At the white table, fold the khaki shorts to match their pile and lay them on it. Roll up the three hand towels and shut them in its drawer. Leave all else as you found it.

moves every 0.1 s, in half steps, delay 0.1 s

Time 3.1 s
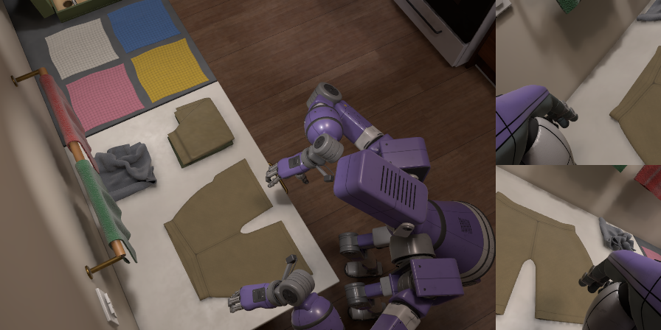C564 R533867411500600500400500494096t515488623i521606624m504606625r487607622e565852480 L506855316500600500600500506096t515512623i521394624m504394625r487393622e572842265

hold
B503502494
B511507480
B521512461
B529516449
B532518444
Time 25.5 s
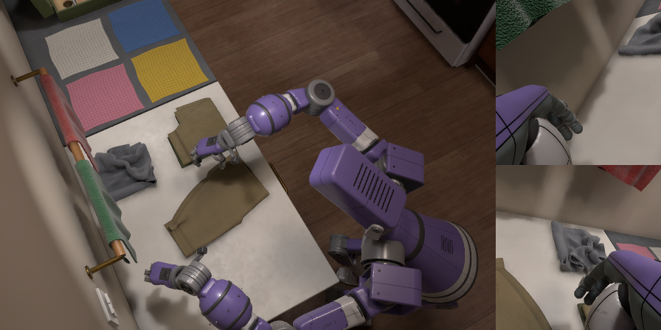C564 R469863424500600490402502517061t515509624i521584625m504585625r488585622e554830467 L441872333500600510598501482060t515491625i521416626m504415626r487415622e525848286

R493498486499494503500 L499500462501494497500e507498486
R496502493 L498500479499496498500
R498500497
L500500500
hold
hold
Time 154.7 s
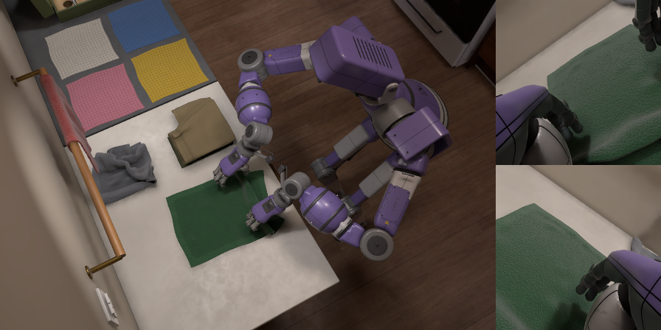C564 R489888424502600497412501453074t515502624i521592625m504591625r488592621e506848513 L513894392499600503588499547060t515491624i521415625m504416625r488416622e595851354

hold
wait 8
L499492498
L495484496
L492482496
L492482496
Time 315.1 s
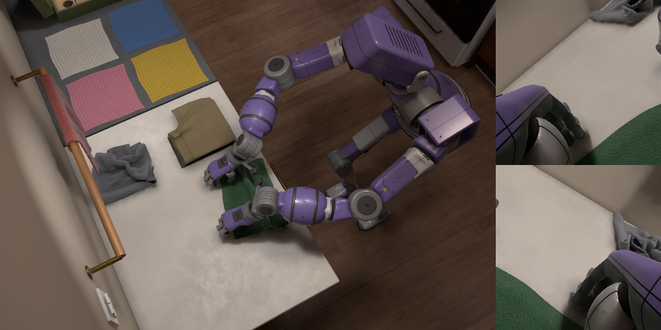C564 R478900425501600497403500475040t515519624i521574625m504575625r487575622e526847505 L489897386499600503597501525040t515481624i521426625m504426625r488425621e588847381

R527500511 L527500511 B515499500
R525500512 L525498512 B514499500
R525500512 L527500511 B513499500
R521502510 L521502510 B512499500
R519500507 L519500507 B510499500
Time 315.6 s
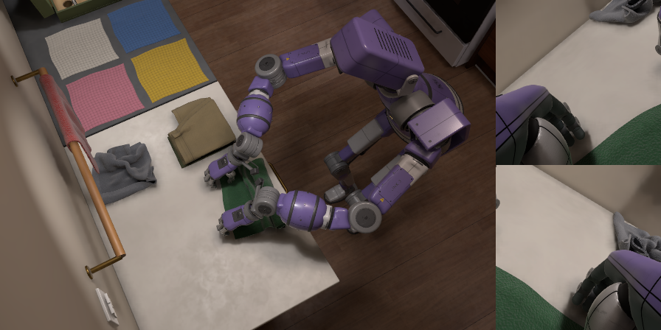C564 R478900425501600497403500475040t515519624i521574625m504575625r487575622e519849507 L489898386499600503597500525040t515481624i521426625m504426625r488425621e587848372

R515500504 L514500507 B508499500
R511500505 L511500505 B506499500
R508500504 L508500504 B504500500
hold
hold
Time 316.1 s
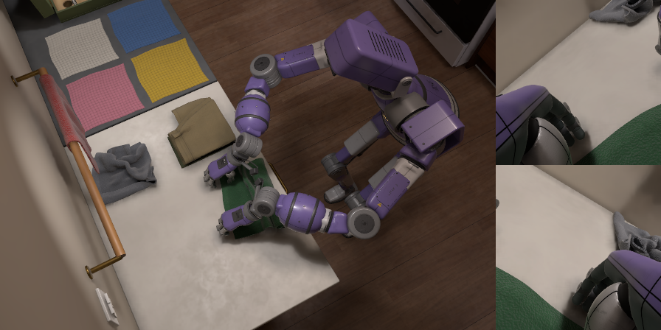C564 R478900425501600497403500475040t515519624i521574625m504575625r487575622e516849508 L489898386499600503597500525040t515481624i521426625m504426625r488425621e586848370

hold
hold
hold
hold
R500502500 L499504498
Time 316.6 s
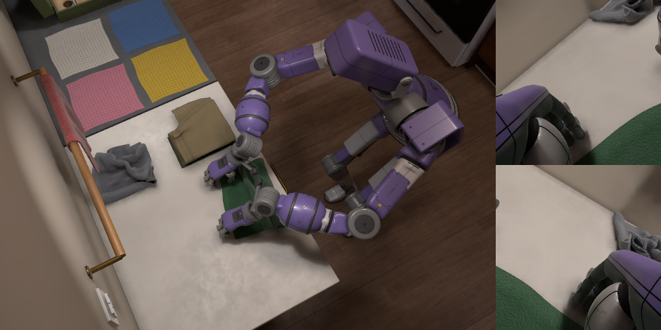C564 R478900425501600497403500475040t515519624i521574625m504575625r487575622e516849508 L489898386499600503597500525040t515481624i521426625m504426625r488425621e586848370

L497508499
R500504500 L497512499
R500504500 L497512499
R500504500 L496510498
L496508498
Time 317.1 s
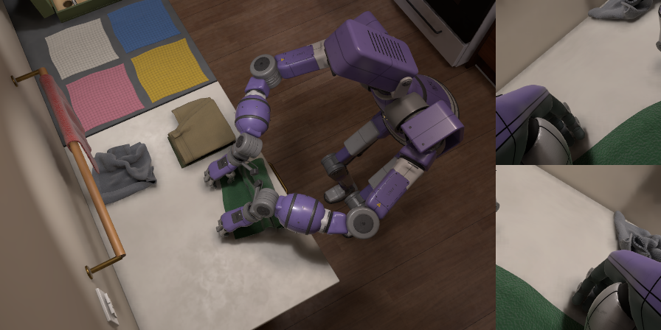C564 R478901425501600497403500475040t515519624i521574625m504575625r487575622e516849508 L488900386499600503597500525040t515481624i521426625m504426625r488425621e585849371

R500502500 L499506498
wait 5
R500502500 L502502499
hold
hold
L500502500t499500501
Rt501500501
Rt500505500i500495500m500495500r500494500 L498502501t499495500i500504500m500504500r500504500
R497502499 L497502499t500494499
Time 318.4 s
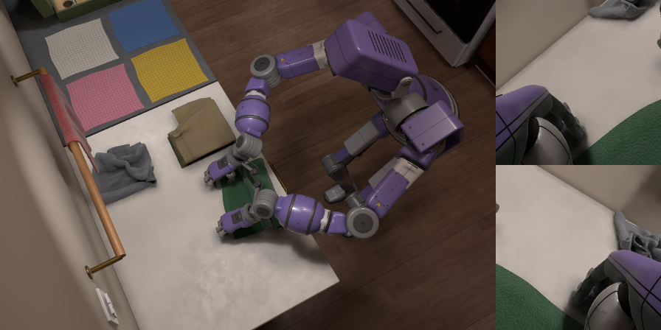C564 R478901425501600497403500475039t515520625i521574625m504574625r487575622e517850508 L488901386499600503597500525039t515480625i521426625m504426625r488425621e585849371

R493502497t500506500i500495500m500495500r500494500 L494502499i500504500m500504500r500504500
R492502498t500505500i500495500m500495500r500494500 L492502498t500495500i500504500m500504500r500504500
R492502498t500505500i500495500m500495500r500494500 L492502498i500504500m500504500r500504500
R492502498t500505500i500495500m500495500r500494500 L492502498i500504500m500504500r500504500
Rt500506500i500495500m500495500r500494500 Lt500496500i500504500m500504500r500504500
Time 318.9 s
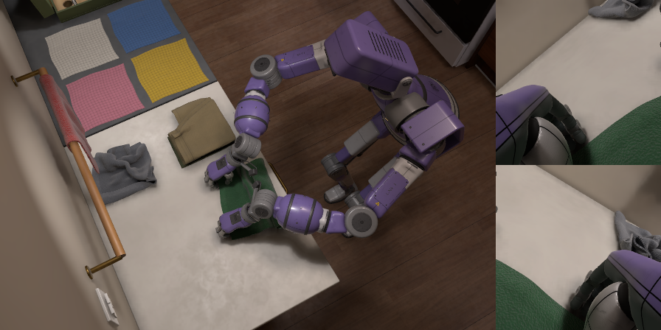C564 R476901425501600497403500475024t515526625i521565625m504565625r487563622e516849507 L487901385499600503597500525026t515474625i521433625m504433625r488433621e584849372

Rt500506500i500495500m500495500r500494500 Lt500495500i500504500m500504500r500504500
Rt500506500i500495500m500494500r500494499 Lt500495500i500504500m500504500r500504500
R497504499t500506500i500494500m500494500r500494499 L498504501t500495500i500504500m500504500r500504500
R497506499t500507500i500494500m500494500r500494500 L498506501t500494499i500504500m500504500r500504500
Rt500507500i500494500m500494500r500495500 Li500504500m500505500r500504500
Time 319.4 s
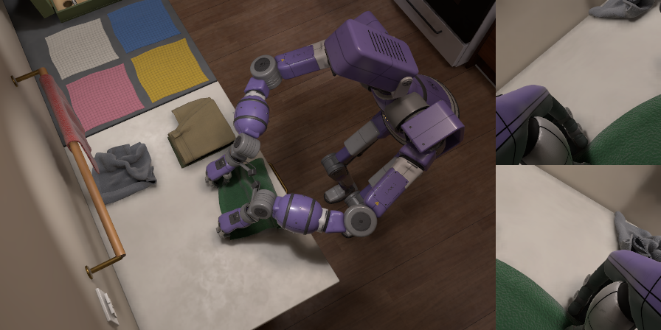C564 R476901425501600497403500475009t515533625i521557626m504557626r487554622e517849507 L486901385499600503597500525015t515469625i521439625m504439625r488439621e584849372

Rt500508499i500494499m500494499r500495500 Lt500494500i500504500m500505500r500504500
Rt500503499i500493499m500493499r500494500 Li500505500m500505500r500504500
Ri500493499m500492499 L499506498t500496500i500505500m500505500r500504500
R501508502i500492498m501492498 L499508498t500494500i500506500m500505500r500504500
Rt502521494i499489496m501494496 Lt500498499i500506499m500505500r500504500
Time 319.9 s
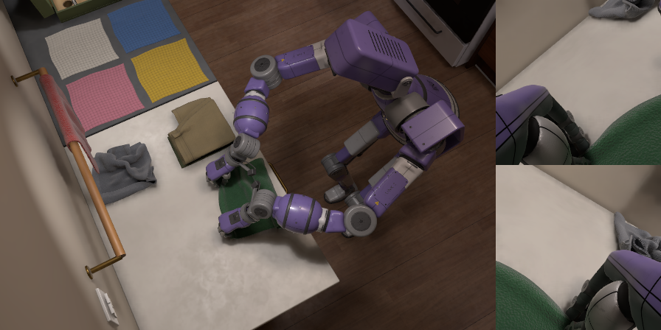C564 R476900425501600497403500475004t515532626i521551626m503552627r487547622e516849507 L486901385499600503597500525005t515465625i521444626m504447625r488445621e584849372

Rt504537485i498482492m501490494 L500508500i500507499m500505500r500504500
Rt506547475i497476487m501487492 L500508500m500506500r500505500
Ri497474486m502486492 Lt502481494i499510496m500504497r500505500
Rt506544475 Lt504465486i498517492m501507495
R498508501i497473486 Lt506454476i497524487m501511492
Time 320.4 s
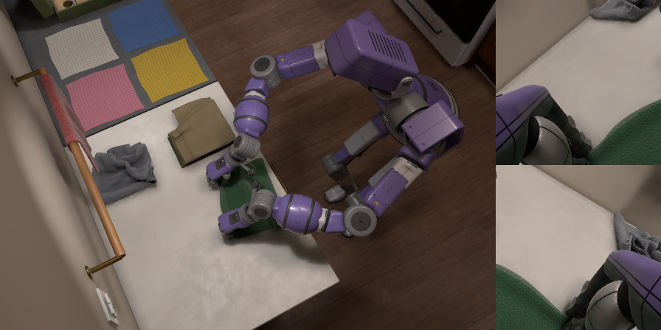C564 R476900425501600496403500475001t515537625i521553626m502552626r487547622e516849507 L486901385499600503597500525002t514466625i522448626m504449626r488451622e584849372

hold
hold
hold
hold
R497506499499498503500 L497504499501498502500
R492504496499496506500 L495500496501496504500
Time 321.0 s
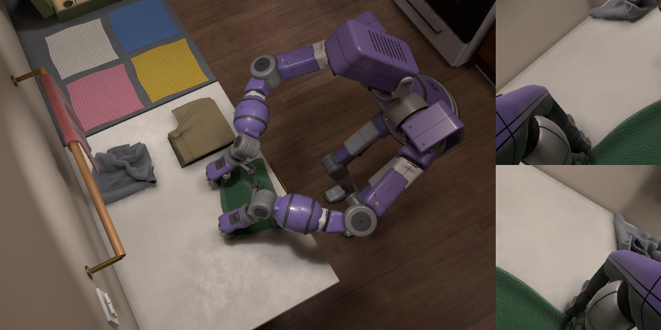C564 R476900425500600496403500475000t515537625i521553626m501552626r487547622e516849507 L486901385499600503597501525001t516463625i521447626m509447626r487452622e584849372

R486502493499494506500 L493498493499494506500
R481502489497494507500 L489496491497494507500
R478502486497492507500 L488496489497492507500
R477502484497492507500 L488498489497492507500
R477502484497492507500 L489500488497492507500
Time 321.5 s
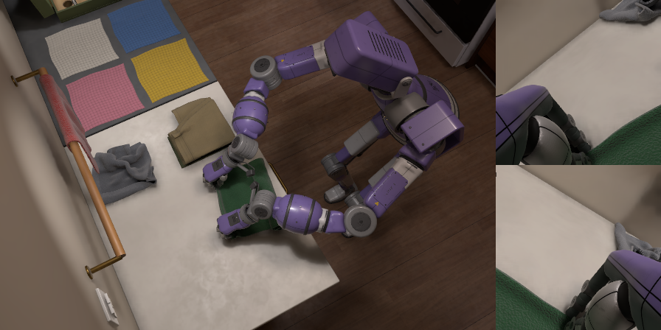C564 R471900422495600495405494469000t515537625i522554627m501552626r487547622e517849505 L484900383493600501595506531001t516463625i521447626m509447626r487452622e584850373

R477502484497490507500 L488500486497490507500
R474500483498490504500 L488500486498490504500
R474500483498492504500 L487500487498492504500
R476502482498492504500 L487500487498492504500
R478502481498490504500 L489500488498490504500
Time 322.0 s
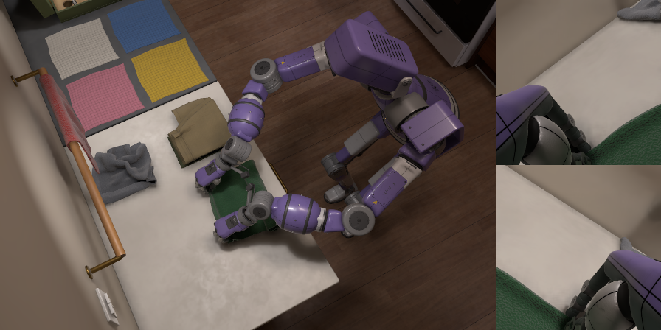C564 R464900417491599492409489461000t515537625i522554627m501552626r487547622e517849502 L480900379488599498591511539001t515463625i521447626m509447626r487452622e582850375

R478502481498490504500 L491500487499490503500
R478502481499492503500 L491500487499490503500
R480502485499492503500 L491500489498492501500
R483500485 L492500491500494500500
R486500490500496500500 L496502493500496500500
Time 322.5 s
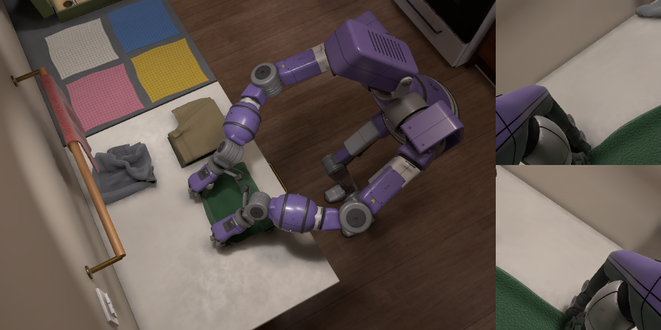C564 R459900412489599491412486454000t516537625i522554627m501552626r487547622e517848496 L478900376487599497588513546001t515463624i521447626m509447626r487452622e580850377

R491502494500496500500 L497502495
L498502497500498500500
R499502498
hold
hold
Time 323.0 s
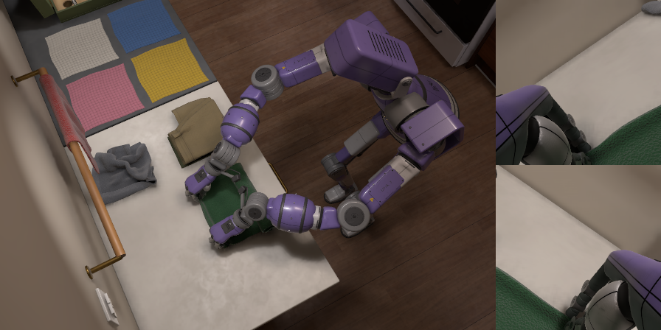C564 R458900411490599490413486452000t516537625i522554627m501552626r487547622e517847495 L477900375487599497587513548001t515463624i521447626m509447626r487452622e580850377

R504494502 L504492502499500503500
R508484504499500503500e493490514 L511482505498500504500
R513472508496500505500 L516474506498500504500
R518468509496500505500 L519468511498500504500
R522466512497500507500 L522464512497500507500
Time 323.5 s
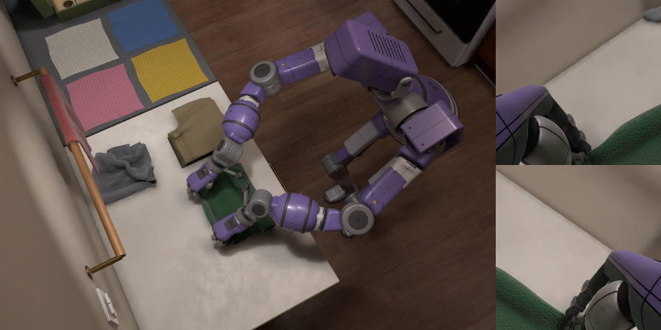C564 R460895412487598489413483453000t516537625i522554627m501552626r487547622e516846500 L480895376484599495586517547001t515463624i521447626m509447626r487452622e583850373

R525462512497500507500 L526462514497500507500e525492473
R528462513496500505500 L528464513496500505500e524490474
R529464514496500505500 L529464514496500505500e522492478
R530466516498500504500 L530466516496500505500
R530466516498500504500 L530466516498500504500
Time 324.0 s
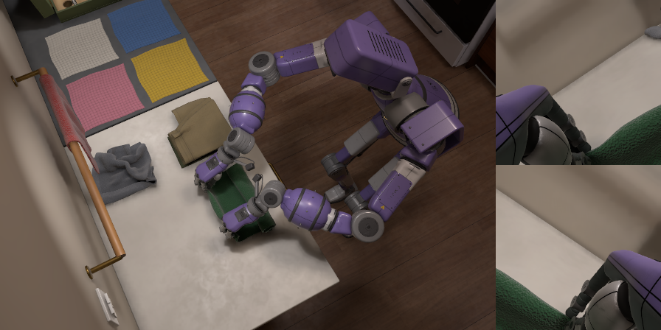C564 R467885416481597486415477454000t516538625i522554627m501552626r487547622e515844509 L487884380478597492585524547001t515462624i521447626m509447626r487452622e590849367

R533468517498500504500 L533468517498500504500
R536470517498500504500 L536470517499500506500
R536476517497500507500e499492527 L536476517497500507500
R538480518497500507500 L537480519496500505500
R541482521497500507500 L541482521496500505500
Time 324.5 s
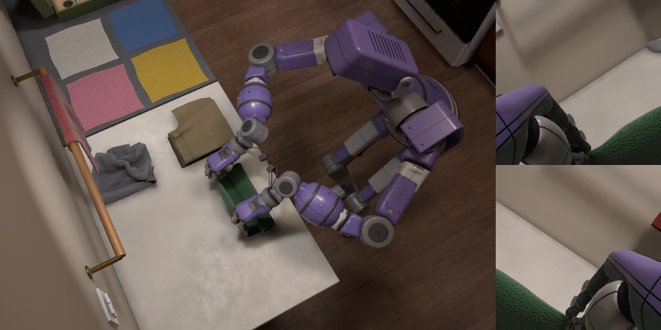C564 R477877421476596483416471454000t516538625i522554627m501552626r487547622e514843516 L497877385472595489584529546001t515462624i521447626m509447627r487452622e596848363

R542484523496500505500 L543484522497500507500
R543486522497500507500 L543486522496500508500e524500486
R542490520496500508500 L542492523494500506500
R541498521496500508500 L541500521496500505500
R542506523497500507500 L542506523497500507500
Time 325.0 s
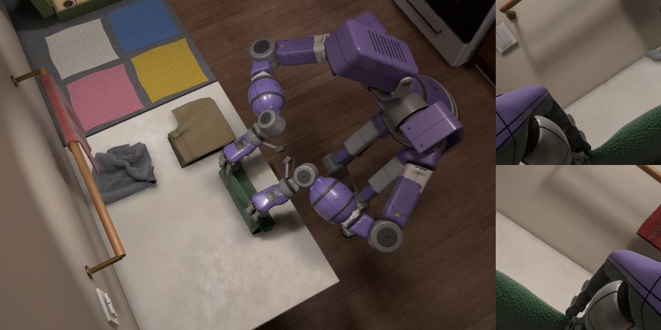C564 R488874426469593479418463456000t516538625i522554627m501552626r487547622e516845523 L508874390466593485582537545001t515462624i521447626m509447627r487452622e602850360

R543514522497500507500e507510522 L542512523497500507500
R542520523497500507500 L542520523496500508500
R538524520496500505500 L538524520496500508500
R537528519496500505500 L537526519496500505500
R534530518496500508500 L534530518496500505500e522516500
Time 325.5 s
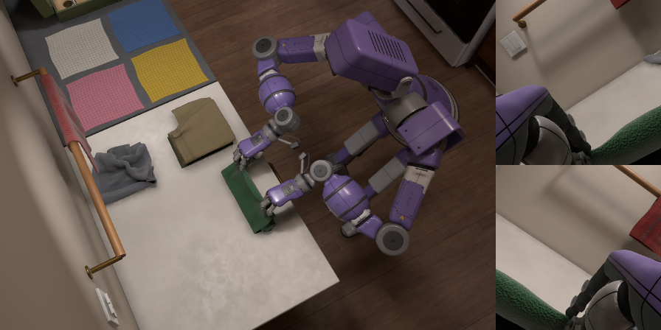C564 R499879432464590476421457457000t516538625i522554627m501552626r487547622e519850528 L519879396460590482579544543001t515462624i521446626m509446627r487452622e609855360

R530532516496500508500 L530534516496500508500e521518503
R528538513496500508500 L526538514496500508500e522524504
R526544514497500507500 L526544514497500507500e523526506
R522544512 L522544512498500504500
R519544511499500503500 L519542511
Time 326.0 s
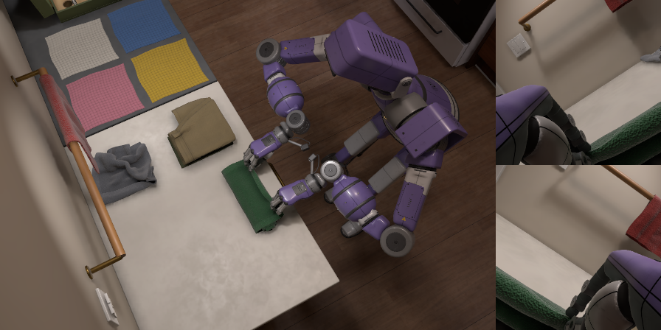C564 R506890436458587473424450459000t516538625i522554627m501552626r487547622e523857532 L526890400455587479576550542001t515462624i521446626m509446627r487451622e615861361

R516538509e511514505 L514538507
R512530507 L511530505
R507522503 L508524504
R504516502 L505516504
R501508502 L501508502
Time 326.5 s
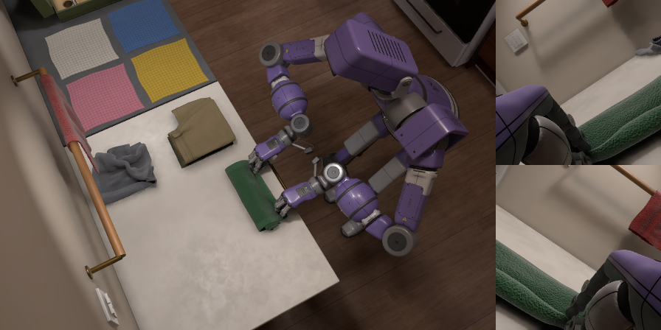C564 R509897437458586473424450459000t516538625i522554627m501552626r487547622e525860533 L529897401455587479576550542001t515462624i521446626m509446627r487451622e618865363

hold
L500500500
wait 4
L500498500
hold
hold
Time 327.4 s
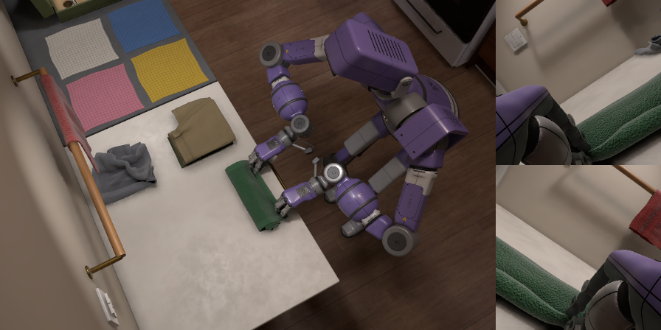C564 R509897437458587473424450459000t516538625i522554627m501552626r487547622e526861533 L529897401455587479576550542001t515462624i521446626m509446627r487451622e618865363

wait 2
R504502502498500504500 L504500502496500505500
R511502505494500509500 L508502504495500511500
R512502507493500512500 L512502507493500512500
R512500507495500511500 L512502507493500512500
R511502505495500511500 L511502505495500511500
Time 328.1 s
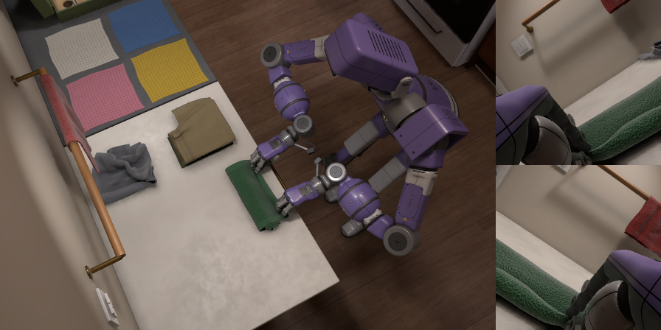C564 R511897438452582470428443461000t516538625i522555627m501552626r487547622e528863534 L530897402448582476572557539001t515462624i521446626m509446627r487451622e620867364

R511502505495500511500 L511502505495500511500
hold
hold
R500500500498500501500 L500500500
hold
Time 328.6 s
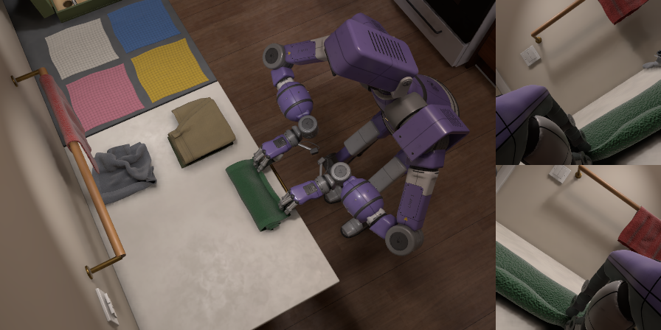C564 R512897439448579468431439462000t516538624i522555627m501552626r487547622e529864535 L532897403444579474569562538000t515462624i521446626m509446627r487451622e622868365

hold
R504496502501500497500t505541477i497472486r500501500 L505496504501500497500t505460478i497524488m496514492r500501500
R508492504504500495500t502524490i498488495m503498497r499512503 L509492506502500496500t502477491i499510496m495502497r498488503e497492495
R508488504506500494500t499485503i500521502m502525502r497536504 L508490504503500493500t499515503i500478503m496480502r498470504e494490492
R504488502504500492500t500458501i500541500m502546499r498547501 L504488499503500491500t500541502i499460501m497457500r500454500
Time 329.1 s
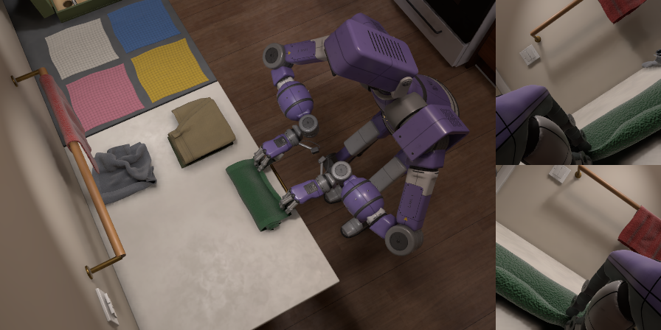C564 R513896439449580469429441461001t516539624i521556627m502555627r486554624e528864535 L533896404446580475570560539002t515461624i522445627m507444626r486445624e621867364

R500488500505500489500t500450499i500542499m502541499r500539497 L502488499505500489500t501549499i499453497m498460499r501461497
R500488500507500488500t500464497i500529496m502522498r503521496 L498488501508500490500t500535497i499471496m499476498r502477496
R500488500507500488500t500486497m501510498r503510497e487482494 L497488499507500488500t500514497m499489497r501490497
R497488499505500489500i500504499 L499486498507500488500m500495499
R497488499505500489500m500503499 L499488498507500488500i500501500
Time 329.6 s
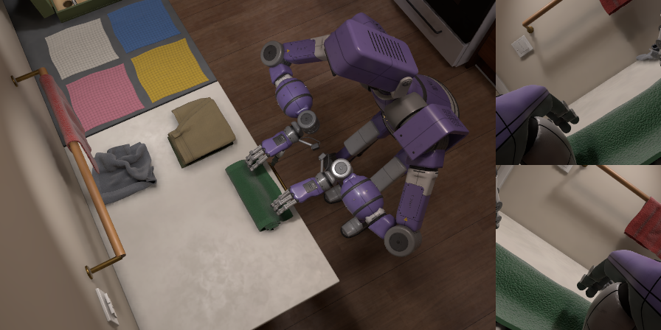C564 R514893440457586473424450458094t515492624i521602625m504600626r487601622e526860534 L533893404454586479576550541094t515508624i521397625m504400626r487399622e619864362

R499488498507500488500 L497488499507500488500
R499488498507500488500 L497488499505500489500
R496488498507500488500 L496488498505500489500
R495488496507500488500 L495488496507500488500
R492488496507500488500 L492488496507500488500
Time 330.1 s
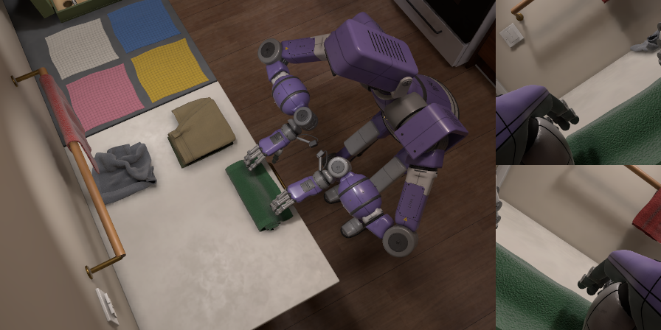C564 R513890439468592479419462456095t515491624i521602625m504602625r488602621e523857533 L533890403465592485581539544095t515508624i521399625m504398625r487398622e616861361

R491488497505500489500 L489488495505500489500
R489488495505502489500 L489488495505502489500
R488490493507502488500 L487488494507502488500
R487490492507500488500 L484490491507500488500
R484488491505500489500 L483490490507500488500e484480494
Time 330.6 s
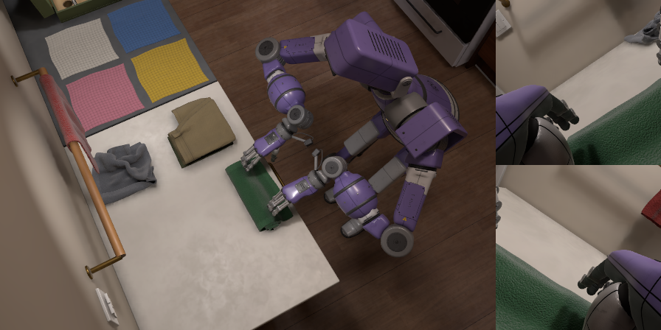C564 R511888438477596484415472455095t515491624i521602625m504602625r488602621e521853530 L530887402473596490585528545095t515508624i521399625m504398625r487398621e612858360

R483488492505502489500 L484490491505502489500e484480494
R486490493506502491500 L486490493504502492500e487484494
R488492493504500492500 L487492494506500494500
R492494496504500495500 L489494495504500495500
R493496497502500496500 L495496496502500496500
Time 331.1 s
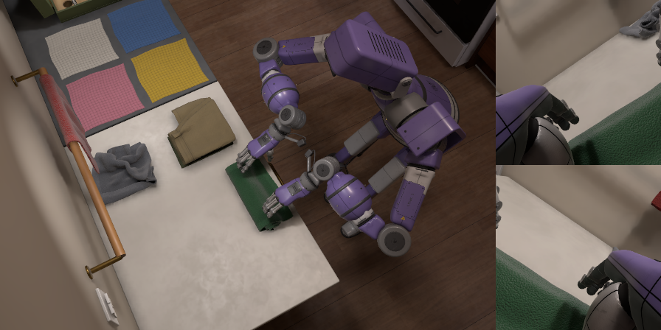C564 R508885437485598488413481454095t515491624i521602625m504602625r488602621e519851527 L527885400481598495587519546095t515508624i521399625m504398625r487398621e609854359

L498498497501500497500
hold
hold
R492502496502500496500e496490493 L489500495502500496500
R482502491506500491500 L482502491504500492500
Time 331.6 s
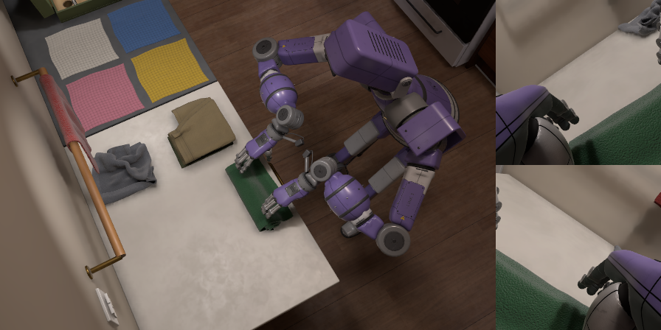C564 R507885436487599489413483454095t515491624i521602625m504602625r488602621e518850527 L526885400484599495587517546095t515508624i521399625m504398625r487398621e608854359

R472504487506500487500 L474504486507500488500
R470508484506500484500 L468508485509500484500
R467512483509500484500 L468512485509500484500
R468514485508500487500 L471516486507500486500
R475522488507500488500 L474524486507500488500
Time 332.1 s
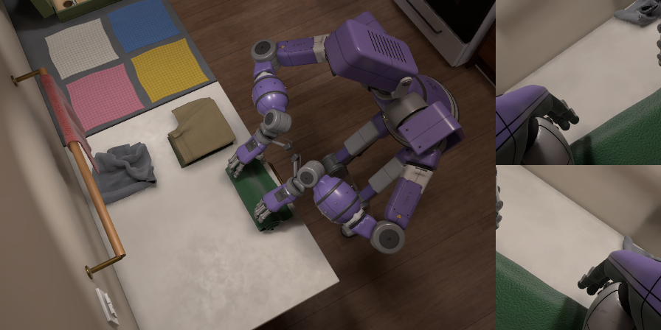C564 R500887433500600496412498453095t515491624i521602625m504602625r488602621e516848521 L519887397496600502588503547095t515508624i521399625m504398625r487398621e602852361

R477530491505500489500 L476530490506500491500
R486536493503500493500 L486534493503500493500
R491538497 L492536498
R497534499 L497534499
R500528500500500500500e503506501 L500530500500500500500
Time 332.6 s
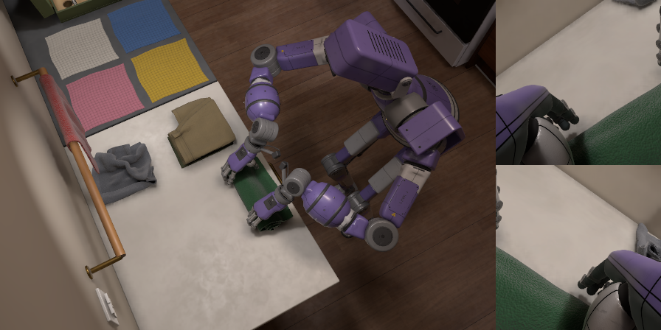C564 R496896431506600499412505453095t515491624i521602625m504602625r488602621e517851519 L515895395503600505588495546095t515508624i521399625m504398625r487398621e600855364

R502520499 L500520500
R500512500 L500514500
R501508502
hold
R500500500
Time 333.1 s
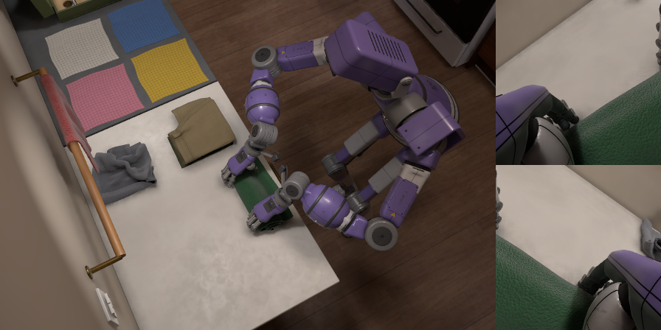C564 R496900431506600499412505453095t515491624i521602625m504602625r488602621e518851519 L515899395503600505588495546095t515508624i521399625m504398625r487398621e601856364

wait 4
R500498500
hold
hold
hold
Rt500507500i500497500m500494500r500494500 Lt500493500i500506500m500505500r500506500
Rt500513500i500491500m500488500r500488500 Lt500487500i500512500m500511500r500512500
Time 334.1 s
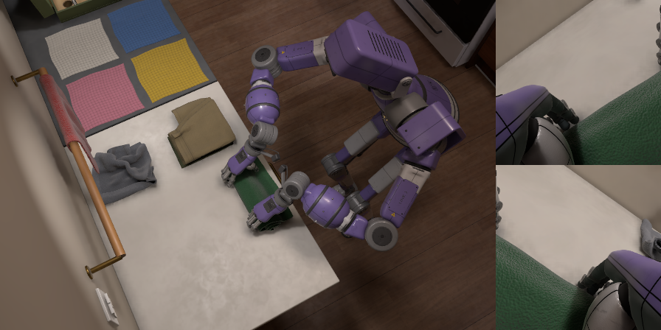C564 R496899431506600499412505453092t515493624i521601626m504600625r488601621e518851519 L515899395503600505588495546092t515507624i521400626m504399625r487399621e601856364

Rt500513500i500489499m500488500r500488500 Lt500487500i500511500m500512500r500512500
Rt500513500i500490499m500488500r500488500 Lt500488500i500511500m500512500r500512500
Rt499513500i500489500m500488500r500488500 Lt500487500i500512500m500512500r500512500
Rt500513500i500487500m500488500r500488500 Lt500487500i500511500m500512500r500512500
Rt500511500i500487500m500488500r500488500 Lt500489500i500511500m500512500r500512500
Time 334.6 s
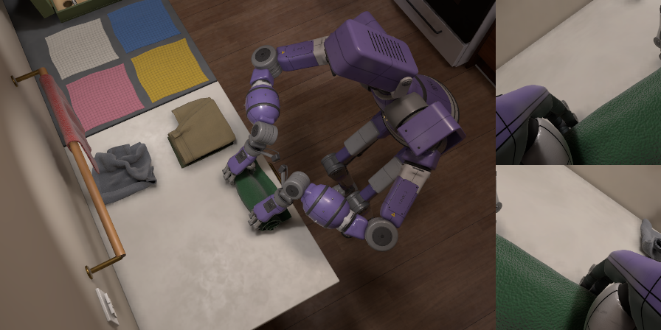C564 R496899431506600499412505453048t515516624i521580625m504578625r488579622e518851519 L515899395503600505588495546049t515485624i521421626m504421626r487421622e601856364

Rt500508500i500489500m500495500r500495500 Lt499500500i500501500m500501500r500505500
Rt500502500i500495500m500495500r500495500 Lt500496499i500504499m500501499r500505500
Rt500502500i500496500 Lt500491499i500505499m500502499r500504500
Rt500500499i500499500m500499500r500495500
Rt500506499i500496499m500499499r500495500 Li500504500m500503500
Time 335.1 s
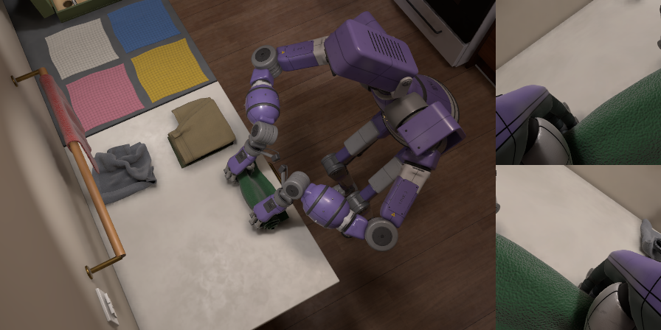C564 R496899431506600499412505453038t515519624i521572625m504573625r488571622e518851519 L515899395503600505588495546036t515478624i521428625m504425625r487429622e601856364

Rt500509499i500495499m500498499r500495500 Lt500494499i500504500m500503500r500503500
Li500504500m500503500r500504500
Ri500496500m500498500 Lt500494499i500504500m500503500
Rt500505499i500496500m500498500r500498500 Li500504499m500503500r500503500
Rt500505499m500497500r500498500 Lt500495499m500503500r500503500
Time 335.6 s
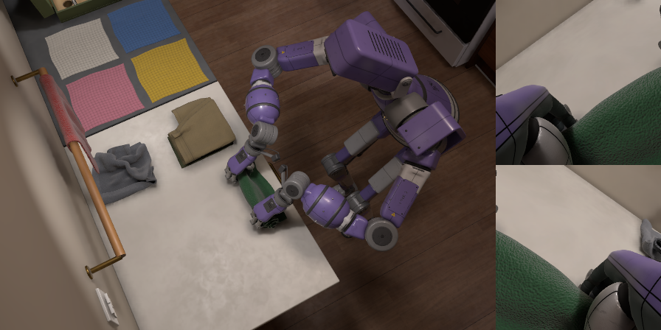C564 R496899431506600499412505453028t516526624i521568625m504570625r488567622e518851519 L515899395503600505588495546027t515473623i521432624m504430625r487434622e601856364

Rt500503499r500497500 Lt500497500i500503500
Rt500502500i500498500 Lt500499500i500501500
Rt500501500 Lr500502500
Rt500501500i500499500r500498500 Li500501500
Rt500501500 Lt500500501
hold
Rt500501500 Lr500501500
Rm500500501 Lm500501500r500502500
hold
hold
Lm500501500
hold
hold
Lr500501500
Lm500501500
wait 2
R499488498499500503500 L499490498499500503500
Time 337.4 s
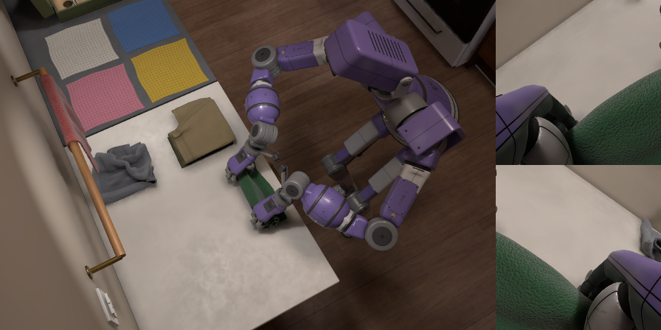C564 R496899431506600499412505453031t516523624i521568625m504569626r488564622e518851519 L515899395503600505588495546028t515476625i521432625m504432625r487437622e600856364

R499474498497500507500 L501476497497500507500
R498462494495500511500 L500460493495500511500e504482488
R499454491493500512500r500499500 L499454491493500512500i500501500r500501500e506480487
R498456487492500513500 L497456488492500513500e508484487
R498466482493500514500 L498466482492500513500i500501500m500501500
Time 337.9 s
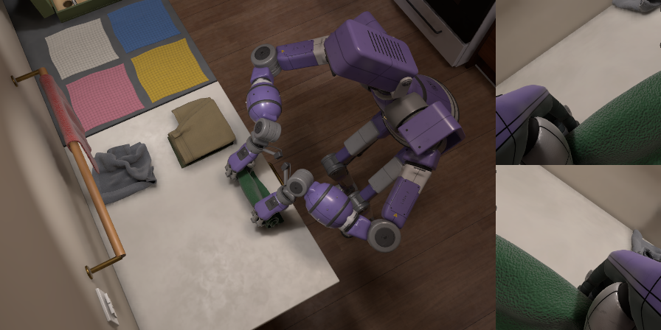C564 R495891429498600495412496453030t516523624i521568625m504569626r488564622e517849519 L514891393495600501589504546027t515475625i521433625m504432625r487438622e602853362

R497476473494500513500 L499474474493500512500t500499499
R497478463493500512500 L499478467495500511500
R499482455494500509500 L500484457495498511500i500501500
R500484450494498509500 L501486451495498511500t499499500
R499486445495498511500e499494455 L502486446495498511500
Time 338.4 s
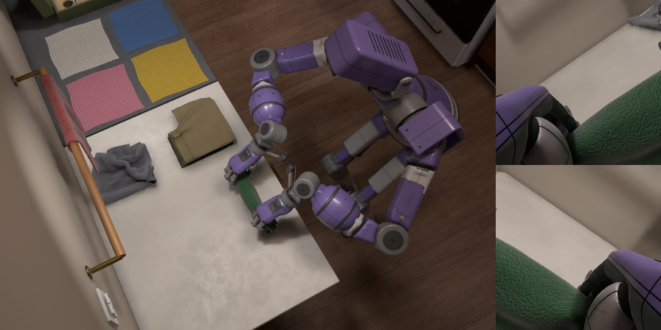C564 R494884420488599489413484454030t516523624i521568625m504569626r488564622e516849511 L514884384484599495587516547026t516475624i521434625m504433625r487438622e608851358

R499488441495498511500 L502488441494498509500
R501490437494498509500 L501490437494498509500t500499500
R500492435494498509500 L501492437497498509500
R500492435494498509500 L501492437497498509500
R498494439497498509500 L502496438494498509500e528486488
